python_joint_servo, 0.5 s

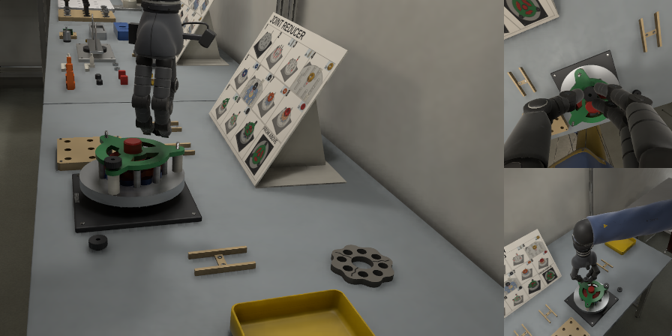R joints -1 135 8 123 -67 40 -94, 525 -501 148, -1 -1 -100, -67 -75 1, 15, tips 0 -19 177, 15 20 178, -15 18 178. Torso joints 410. Base. Camera 140 -1259 450, 56 72 -41, 81 -58 8
arm.servo_j([-0.010, 2.358, 0.134, 2.146, -1.165, 0.691, -1.634])
arm.gripper.move(0.015)
arm.move_thumb(0.000, -0.019, 0.177)
arm.move_index(0.015, 0.020, 0.178)
arm.move_middle(-0.015, 0.018, 0.178)
torso.move(0.410)
base.move(0.000, 0.000, 0.000)

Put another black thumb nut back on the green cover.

arm.servo_j([0.025, 2.358, 0.224, 2.280, -1.144, 0.708, -2.291])
arm.gripper.move(0.000)
arm.move_thumb(0.000, -0.010, 0.173)
arm.move_index(0.015, 0.011, 0.175)
arm.move_middle(-0.015, 0.012, 0.176)
torso.move(0.409)
